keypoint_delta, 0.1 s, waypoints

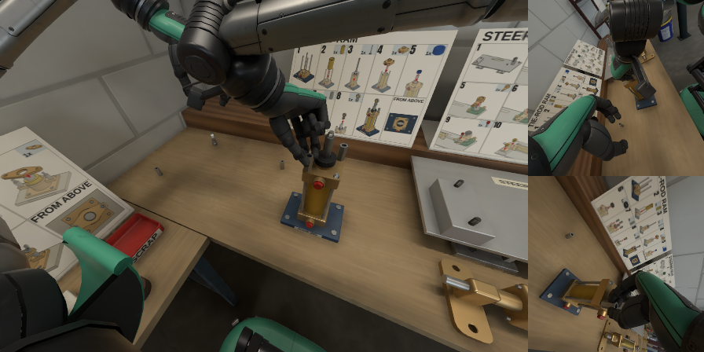R 65 209 255, 39 86 -32, 53 7 85, 7, tips 15 36 124, 24 56 126, 6 58 125, -10 41 58, -22 40 53. L -119 133 361, 1 100 0, -100 1 6, 40, tips 15 -20 125, 23 -74 125, 6 -75 126, -10 -41 66, -22 -39 60. Base. Head 24 36. Camera 1255, -5 71 71, 100 7 0

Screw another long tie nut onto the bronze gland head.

R508500508477499481491500482t500499500i500503500m500502500r500500501l501500501 L500500500497500499506500501t500500500i500500501r500500500l500499500 B500500500 E500496
